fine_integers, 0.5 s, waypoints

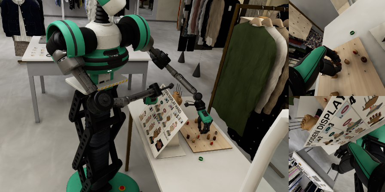R 100 291 260, -88 46 -12, 22 18 -96, 28, tips 15 25 124, 21 69 125, 4 68 125, -12 69 122, -28 71 109. L 412 485 59, 5 0 -100, -96 29 -5, 11, tips 15 -32 124, 24 -58 125, 6 -59 126, -10 -43 56, -22 -41 51. Base. Camera 909 -697 937, -57 67 -48, 72 69 10
9985,29129,25955,-13466,-10818,6106,2799,1500,2533,12429,2096,6854,12543,406,6810,12495,-1245,6862,12174,-2760,7089,10925,41172,48464,5879,-18473,24877,-513,1077,1526,-3238,12392,2363,-5761,12477,615,-5868,12580,-1012,-4281,5610,-2185,-4150,5129,0,0,0

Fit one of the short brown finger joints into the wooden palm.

9908,29145,25963,-13471,-10824,6102,2825,1505,2508,12433,2094,6859,12542,407,6826,12531,-1247,6857,12176,-2755,7128,10924,33411,51050,12500,-20223,23438,-549,0,1528,-4241,12093,2246,-5444,12366,622,-5161,12273,-1024,-4309,5590,-2121,-4069,5189,7,0,2
